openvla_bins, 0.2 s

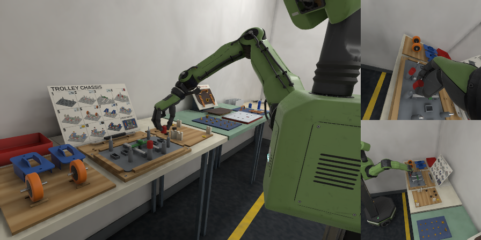R -68 29 810, -8 97 23, -88 4 -47, 16, tips 15 31 125, 24 63 125, 6 62 125, -10 43 56. Base. Camera 383, 6 -96 -26

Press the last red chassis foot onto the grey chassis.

128 131 129 129 128 126 4 128 128 128 128 128 128 128 128 128 128 128 128 128 128 128
